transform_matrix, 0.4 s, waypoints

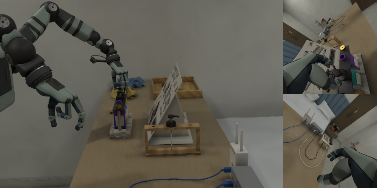R 472 -361 307, -1 0 -100, 98 -19 -1, 55, tips 12 6 104, 20 73 105, 5 73 106, -8 34 56. L 464 433 202, -1 -1 -100, -74 67 0, 47, tips 12 -10 105, 20 -69 105, 5 -69 105, -8 -34 55. Base. Camera 760 -1199 603, -12 96 -26, 99 11 -5
right matrix: 0.192 0.981 -0.006 0.472 0.981 -0.192 0.004 -0.361 0.003 -0.007 -1.000 0.307; gripper: 0.055; thumb: 0.012 0.006 0.104; index: 0.020 0.073 0.105; middle: 0.005 0.073 0.106; ring: -0.008 0.034 0.056
left matrix: -0.670 -0.742 -0.009 0.464 -0.742 0.670 -0.005 0.433 0.010 0.003 -1.000 0.202; gripper: 0.047; thumb: 0.012 -0.010 0.105; index: 0.020 -0.069 0.105; middle: 0.005 -0.069 0.105; ring: -0.008 -0.034 0.055
base: 0.000 0.000 0.000

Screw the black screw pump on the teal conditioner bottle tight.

right matrix: 0.204 0.979 -0.011 0.472 0.979 -0.204 0.005 -0.362 0.003 -0.012 -1.000 0.307; gripper: 0.054; thumb: 0.012 0.006 0.105; middle: 0.005 0.072 0.106
left matrix: 0.139 -0.990 -0.009 0.465 -0.990 -0.139 -0.003 0.433 0.002 0.009 -1.000 0.203; thumb: 0.012 -0.009 0.105
